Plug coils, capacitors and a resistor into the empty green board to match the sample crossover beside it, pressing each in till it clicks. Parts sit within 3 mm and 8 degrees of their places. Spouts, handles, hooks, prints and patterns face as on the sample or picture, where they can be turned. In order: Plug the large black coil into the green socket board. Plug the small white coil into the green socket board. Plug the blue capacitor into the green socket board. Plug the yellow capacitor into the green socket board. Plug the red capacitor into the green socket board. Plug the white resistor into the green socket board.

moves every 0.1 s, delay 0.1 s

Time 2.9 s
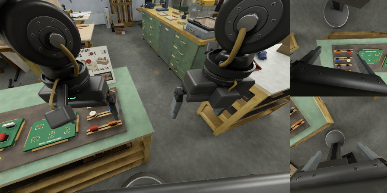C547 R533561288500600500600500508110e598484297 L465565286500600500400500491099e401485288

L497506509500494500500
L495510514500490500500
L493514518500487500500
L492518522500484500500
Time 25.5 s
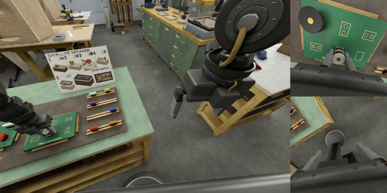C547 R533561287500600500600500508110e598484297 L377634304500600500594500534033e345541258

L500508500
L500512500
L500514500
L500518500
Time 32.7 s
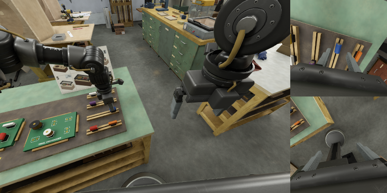C547 R533561287500600500600500508110e597484297 L450624341499600500538501408050e402528314

R500500500 L499514501
L499522502
L499526501499500500500
L500525501
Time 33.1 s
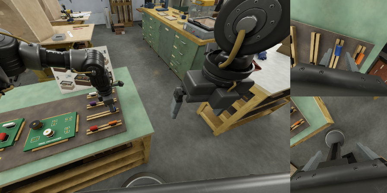C547 R533561288500600500600500508110e598484297 L450627341500600500538500408042e402532315

L500517500
L500508500
L500502500
hold
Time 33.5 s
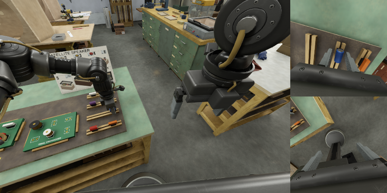C547 R533561288500600500600500508110e598484297 L450636341500600499538499408042e403537316

hold
hold
L500500500500500500460
L500500500500500500460
L500500499500500500460
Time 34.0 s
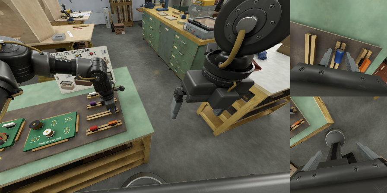C547 R533561288500600500600500508110e597484297 L450636341500600500538499408038e403537316

L500500499500500500469
hold
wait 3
L500498500
L499495500
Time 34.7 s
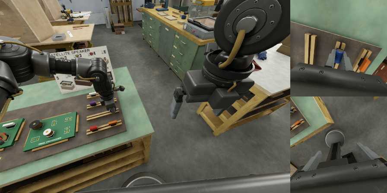C547 R533561288500600500600500508110e597484297 L450636341500600500538499408020e403537316

L499489500501500500500
L498482499
L495476497
L489473494
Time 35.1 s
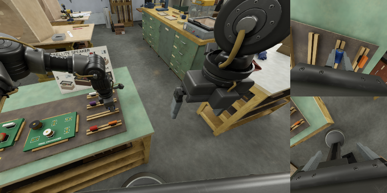C547 R533561288500600500600500508110e597484297 L450632341500600500538500408020e402535315

L480475490
L471478486499501500500e471481482
L461485481e465485478
L454491478
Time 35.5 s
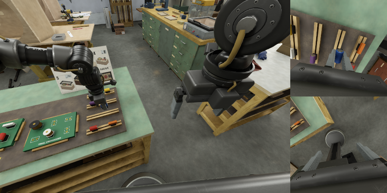C547 R533561288500600500600500508110e597484297 L440621337500600500537500407020e393527310

L449496476
L447499475
L446500474500501500500
L447500474
